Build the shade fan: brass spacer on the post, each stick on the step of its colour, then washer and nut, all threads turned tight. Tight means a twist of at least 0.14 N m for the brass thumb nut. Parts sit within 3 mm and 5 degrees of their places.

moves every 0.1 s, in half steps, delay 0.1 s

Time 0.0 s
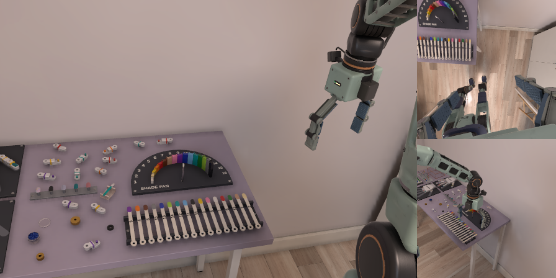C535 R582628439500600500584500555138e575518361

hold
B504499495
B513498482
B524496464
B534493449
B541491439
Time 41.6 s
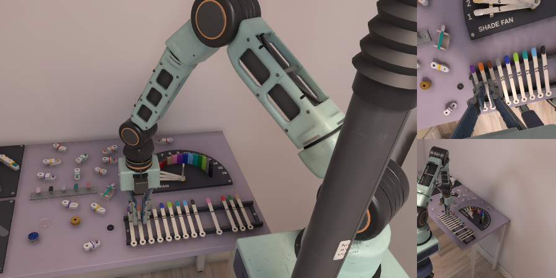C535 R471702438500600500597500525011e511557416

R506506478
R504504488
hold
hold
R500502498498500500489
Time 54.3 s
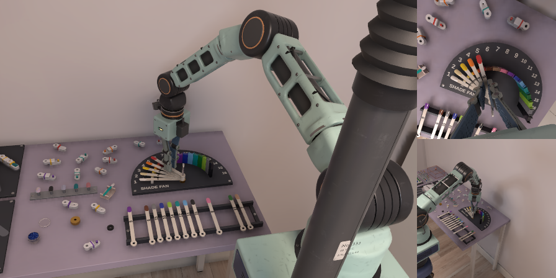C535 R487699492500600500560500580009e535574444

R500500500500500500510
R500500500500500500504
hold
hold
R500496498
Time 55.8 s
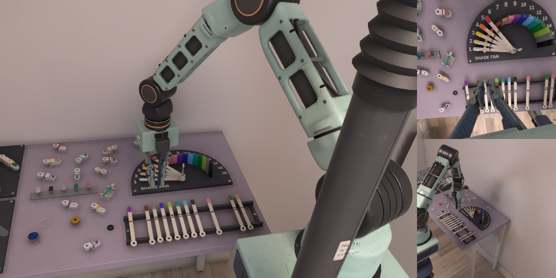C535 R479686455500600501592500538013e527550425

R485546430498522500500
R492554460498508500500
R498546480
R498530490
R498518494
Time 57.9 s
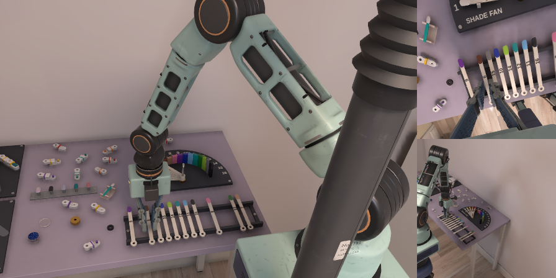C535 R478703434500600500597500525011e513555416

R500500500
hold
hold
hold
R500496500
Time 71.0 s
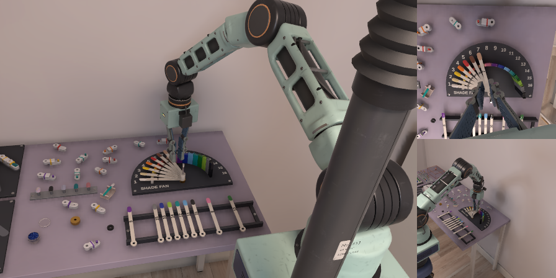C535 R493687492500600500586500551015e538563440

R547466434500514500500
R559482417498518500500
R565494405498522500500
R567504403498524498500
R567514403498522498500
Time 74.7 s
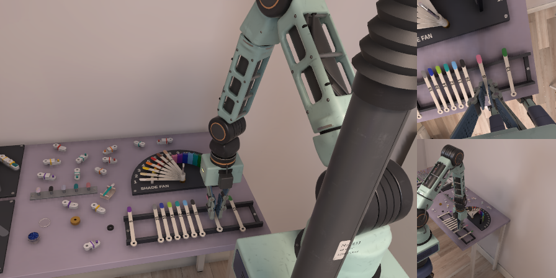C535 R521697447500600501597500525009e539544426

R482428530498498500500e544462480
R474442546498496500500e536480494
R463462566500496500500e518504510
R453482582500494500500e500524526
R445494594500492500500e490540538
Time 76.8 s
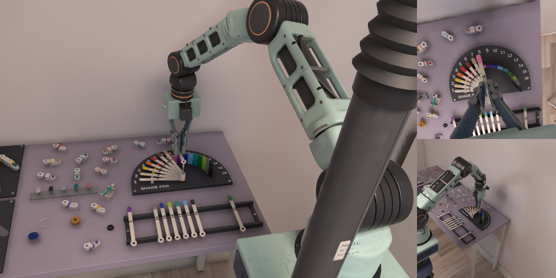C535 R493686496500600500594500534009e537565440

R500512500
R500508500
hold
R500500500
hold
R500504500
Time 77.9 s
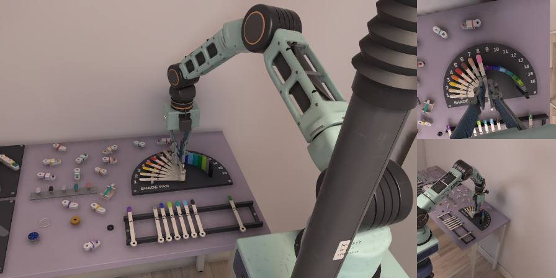C535 R493696496500600500594500534009e535571443

hold
R500500500
hold
R500500500500500500510
R500500500500500500506
hold
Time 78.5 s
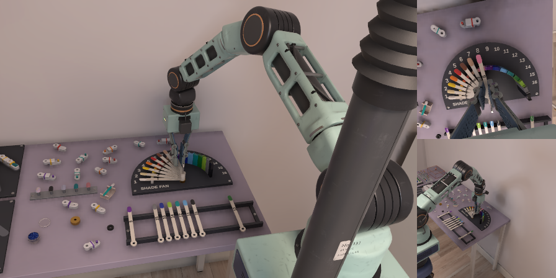C535 R493697496500600500594500534015e535571443

hold
R498496500
R498472496
R494446488
R484436466
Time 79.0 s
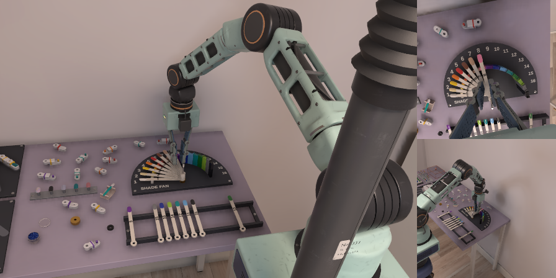C535 R492693496500600500594500534015e535570442

R471446442500502500500
R459464414500504500500
R449482394500506498500
R445494384498506498500e466464454
R445500384498508500500
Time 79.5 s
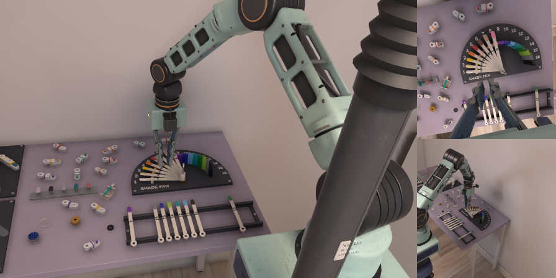C535 R480682471500600500595500531015e530553429

R445506384500508500500
R443512385500506500500
R453530402498504500500
R465548424
R476558448498502500500
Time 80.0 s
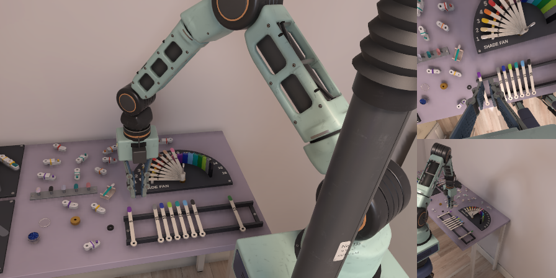C535 R467689443500600500597500526015e517551417

R484556472
R492546486
R496530492
R500518498
R502510500
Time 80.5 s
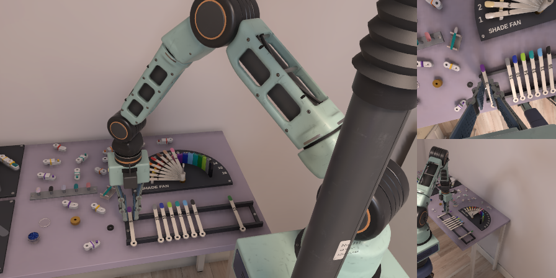C535 R465700438500600500597500525015e511558417

R500504500
hold
R500500500
hold
R500502500
R502506496
R502512490
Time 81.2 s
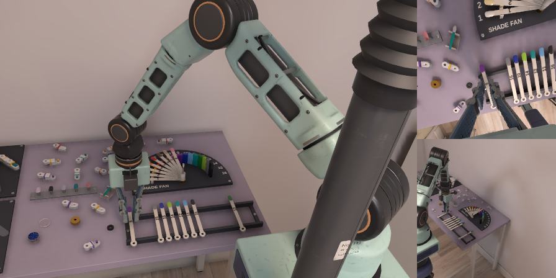C535 R465701438500600500597500525015e510558417

R504512482
R506508478
R508506478
R506506480
R502504488
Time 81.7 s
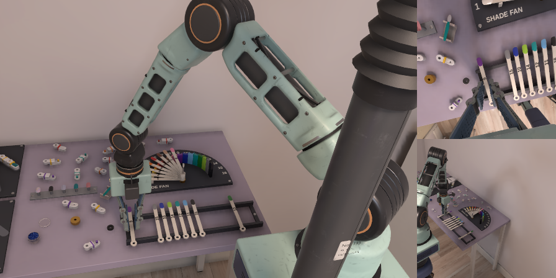C535 R466703433500600500597500525015e509558415

hold
R500500500
hold
R500500500500500500485
hold
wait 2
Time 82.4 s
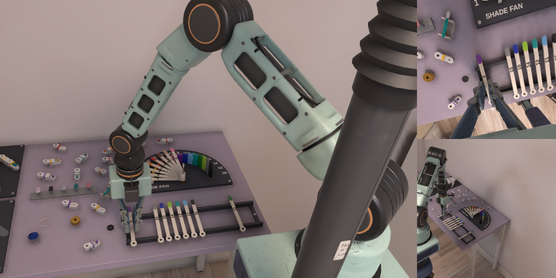C535 R466703432500600500597500525010e508558415

hold
hold
R500496500
R500478500
R502458504
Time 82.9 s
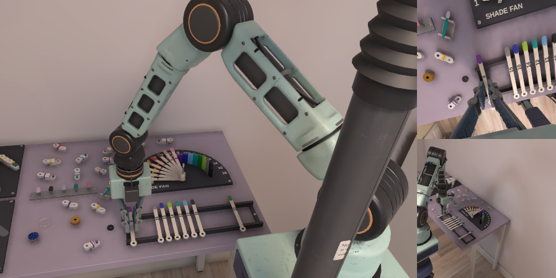C535 R466703432500600500597500525009e509556414

R508434516
R514422532
R526434556500504498500
R535456580
R543478602498506500500e550504550
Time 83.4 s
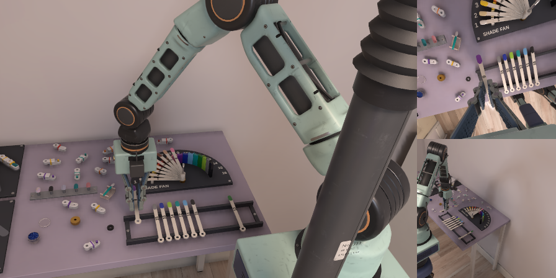C535 R471685442500600501597500524009e520547416

R551494616500506500500e549518560
R555502624500506500500e545526558
R553500624500508500500
R555500622502508500500
R551502616
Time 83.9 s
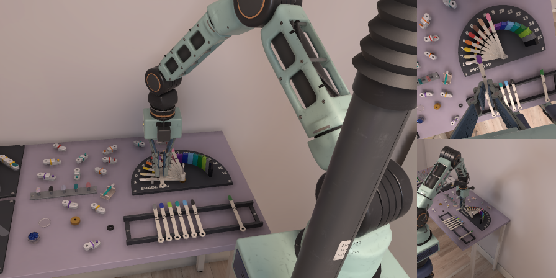C535 R485684474500600499598500518009e532554432

R543502598502502500500
R531504574
R520504550
R512506528
R508508516
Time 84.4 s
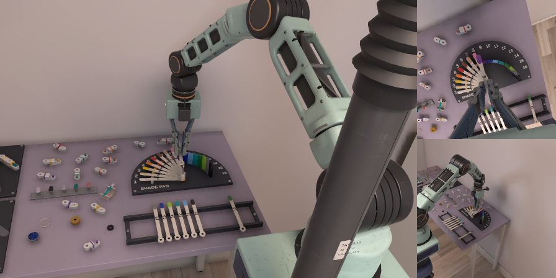C535 R494685495500600500599500516009e537562439

R504508510
hold
hold
hold
R498502500
R498506500
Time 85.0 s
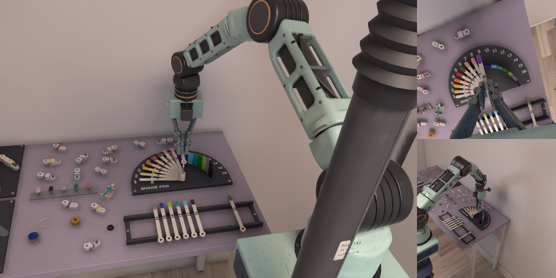C535 R495686497500600500599500516009e537563440

R500510500
R500512500
R500508500
hold
hold
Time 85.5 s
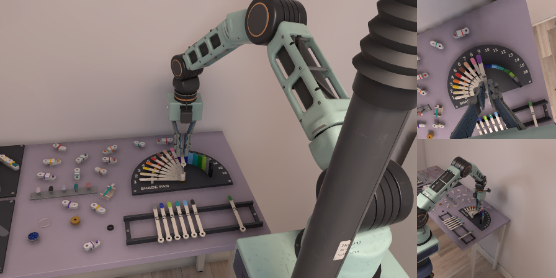C535 R495688497500600500599500516009e536565440

R500520500
R500538500
R500538500
R500526500
R500514500
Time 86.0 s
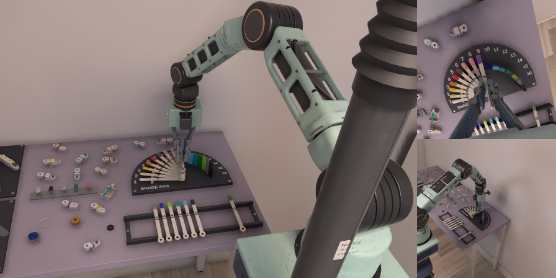C535 R495695497500600500599500516009e535570442

hold
hold
hold
R500500500500500500510
hold
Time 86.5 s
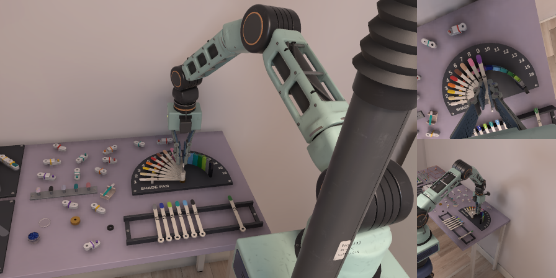C535 R495696497500600500599500516011e535570442

R500486498
R500464494
R498448482
R494444462500500500492
R489456434500498500500
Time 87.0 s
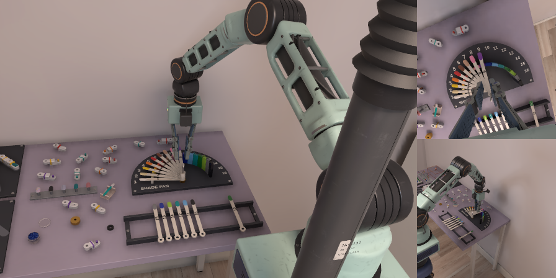C535 R495688494500600500599500516019e536564440

R485472410500494500500
R483486392498494500500
R483496384498492500500e490454456
R483506384498492500500e486464458
R483516388498492500500e476474462
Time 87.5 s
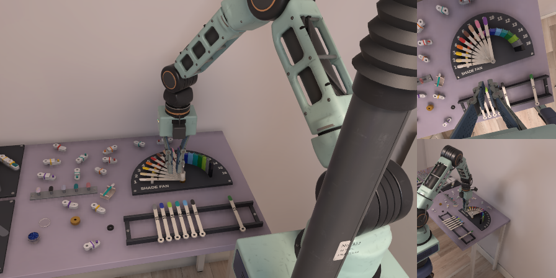C535 R490683464500600501597500522011e533546425

R485530402e470490472
R489546428500496498500e466510486
R494556454e466524500
R496554472498500500500e470530506
R498542484
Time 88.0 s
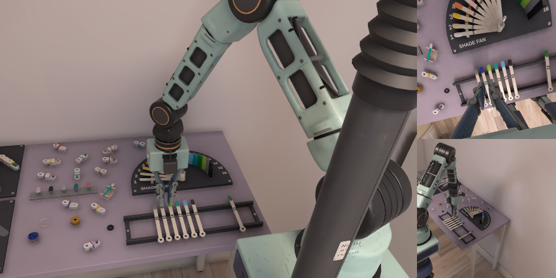C535 R487695446500600500597500525011e524549422

R500530490
R500520496
R500512498
R500506500
hold
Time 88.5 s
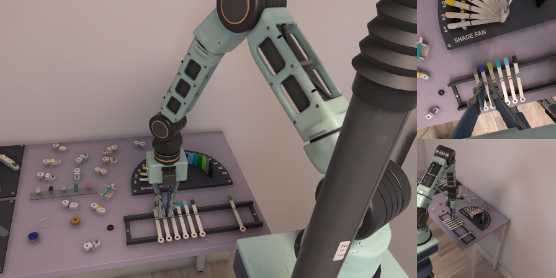C535 R487700444500600500597500525011e522552422

hold
R498500500
hold
hold
R502506496
R502512490
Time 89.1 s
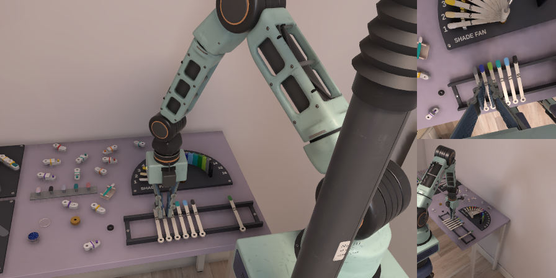C535 R487701444500600500597500525011e521553423

R504512482
R506508478
R508506478
R506506480
R504504488
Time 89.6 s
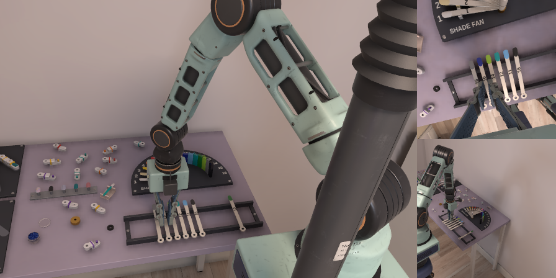C535 R488703439500600500597500525011e519553420

hold
hold
hold
hold
hold
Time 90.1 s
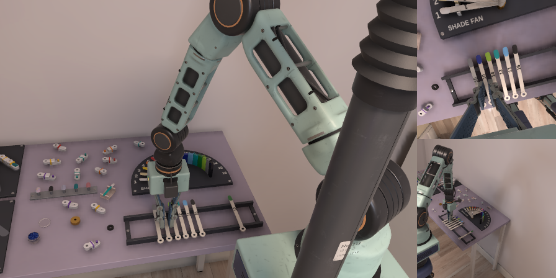C535 R489703438500600500597500525011e519553420

hold
R500502500
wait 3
R500498500500500500489
hold
hold
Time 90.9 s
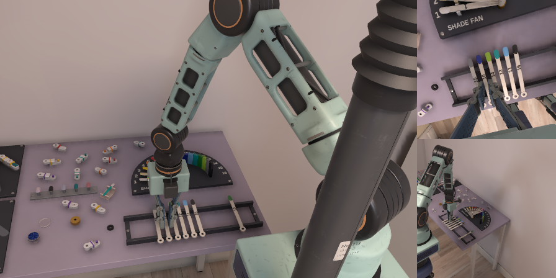C535 R488703438500600500597500525010e519553420

hold
hold
hold
R500490500
R500474500
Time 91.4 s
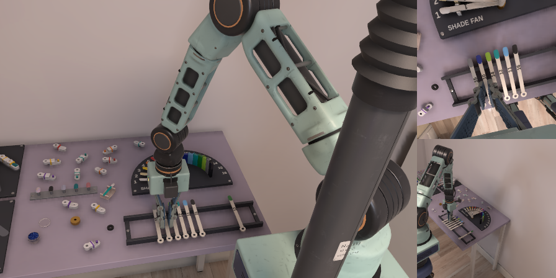C535 R489703438500600500597500525009e519552420

R500452506
R502432518500504500500
R506430538500506500500
R508444556498510500500
R511464578498514500500
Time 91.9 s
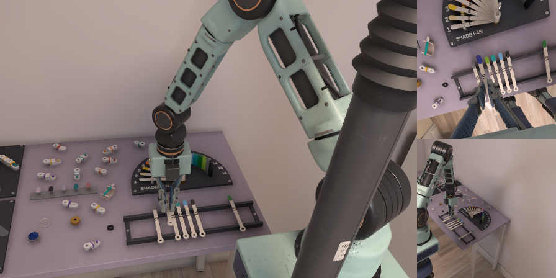C535 R489688444500600501598500522009e529543418

R513482596500518500500
R517494610500520500500
R517498620500520500500
R519500622502520500500
R517502618502518500500
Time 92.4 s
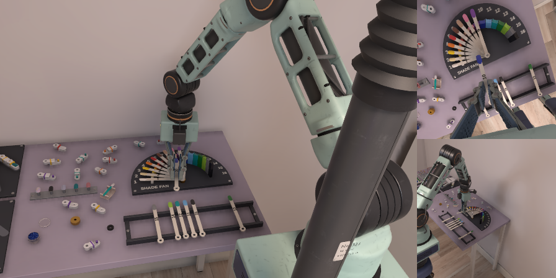C535 R494684473500600499600500505009e534551430

R515502602502512500500
R513502578e514538534
R508504554
R504506534
R500508518502502500500
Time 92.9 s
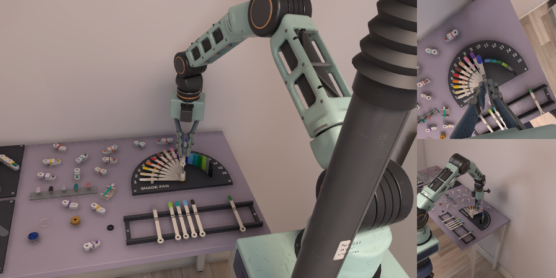C535 R497685495500600499600500497009e537561439

R500506512
R500506506
hold
R500500500
hold
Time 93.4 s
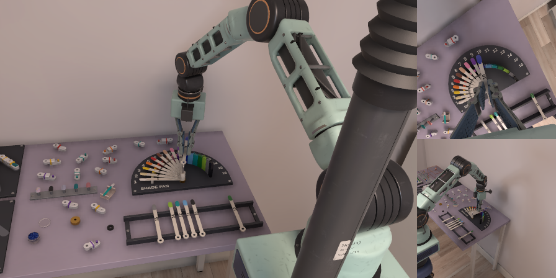C535 R497686497500600500600500496009e537563439

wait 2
R500502500
R500504500
R500510502
R500512500
R500510500
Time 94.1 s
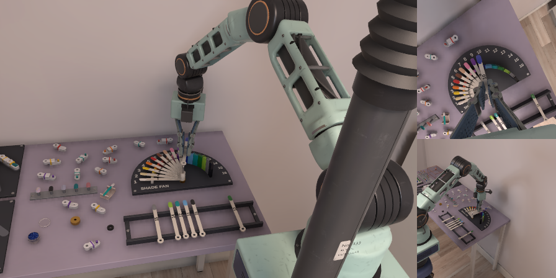C535 R497688497500600500600500496009e536564440

hold
hold
hold
R500516498
R500532500
R500534500
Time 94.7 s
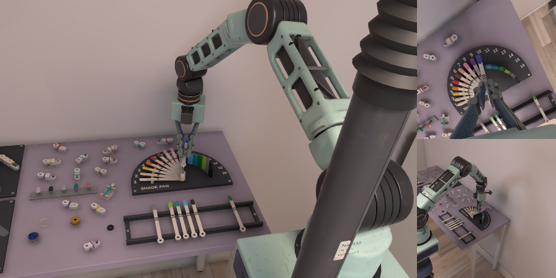C535 R497690497500600500600500496009e536565440

R500524500
R500512500
hold
hold
hold
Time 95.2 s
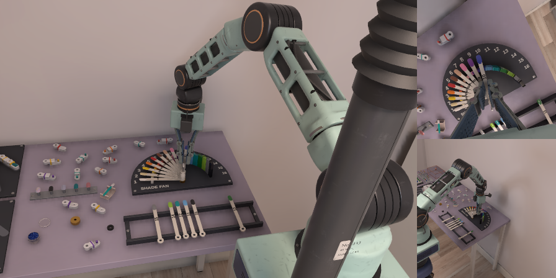C535 R497695497500600500600500496009e535568441

hold
hold
R500498502
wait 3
R500500500500500500510
hold
R500486496
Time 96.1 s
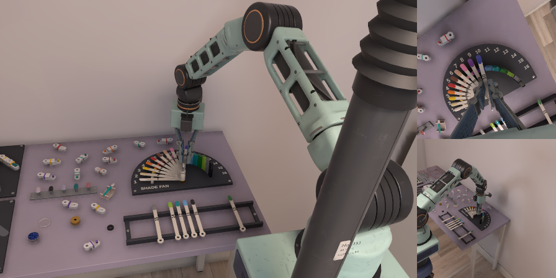C535 R497695497500600500600500496019e535568442

R502460490
R504444474500496500500
R506446448500494500492
R509462418500488500500
R511480392500480500500
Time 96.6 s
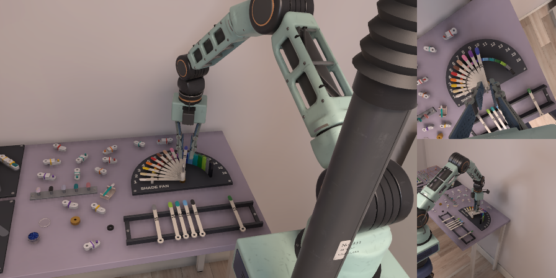C535 R499683486500600501600500502011e538554434

R515496378498476500500
R515506374498474498500
R513520386498476498500
R511538408498482500500
R509554436498488500500
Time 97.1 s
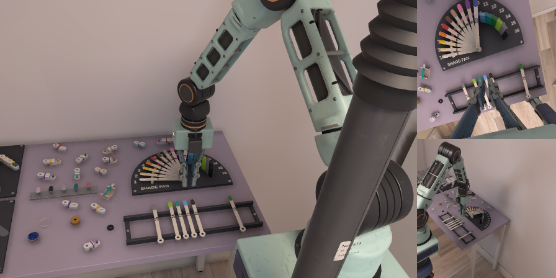C535 R502687455500600501597500523011e536542423

R506560460
R504554476
R502538488
R502522496
R500514498
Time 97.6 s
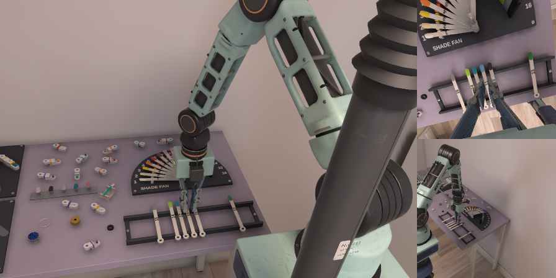C535 R503699449500600500597500525011e530549426

R498508500
hold
hold
hold
R502506494
R504512490
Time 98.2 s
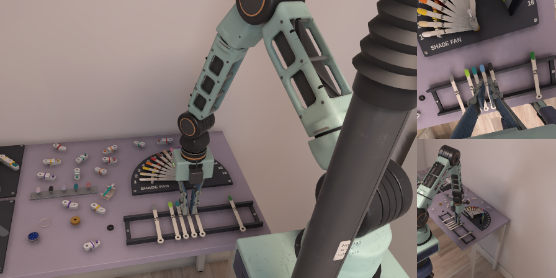C535 R503701448500600500597500525011e529550426

R504512484
R506508480
R506506476
R506506478
hold
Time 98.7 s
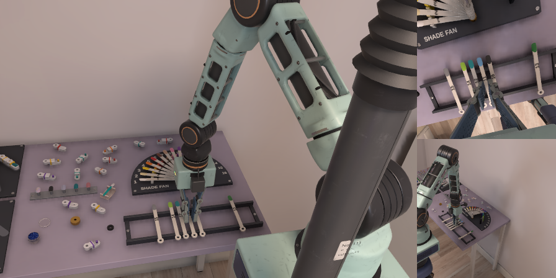C535 R505703443500600500597500525011e527550424

hold
hold
R500500500500500500489
hold
hold
hold
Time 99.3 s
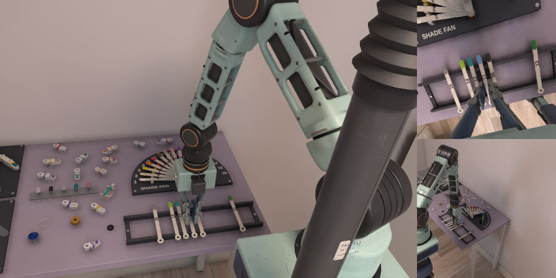C535 R505703443500600500597500525010e527550424

hold
hold
R500498500
R500482500
R498464502
